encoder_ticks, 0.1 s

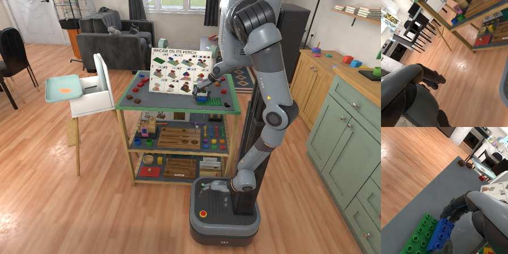R joints -60 13 -1 120 33 -26 -25, 182 -346 839, 0 0 -100, 100 3 0, 57, tips 17 8 124, 27 81 125, 6 81 125, -14 43 56. L joints -28 23 -46 55 42 30 -40, 112 262 616, 19 14 -97, -85 52 -9, 96, tips 17 13 122, 29 -106 123, 6 -107 125, -18 -107 121. Torso joints 852. Base. Camera 226 925 1520, 2 -81 -59, -100 -3 2
1366,2190,2033,3412,2418,1747,1760,57,17,8,124,27,81,125,6,81,125,-14,43,56,1733,2314,1526,2669,2529,2388,1592,96,17,13,122,29,-106,123,6,-107,125,-18,-107,121,852,0,0,2048

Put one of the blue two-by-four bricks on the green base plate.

1355,2186,2025,3416,2410,1754,1760,42,20,41,118,26,65,123,6,65,121,-13,42,57,1732,2315,1525,2671,2528,2388,1593,96,17,13,122,29,-106,123,6,-107,125,-18,-107,121,851,0,0,2048
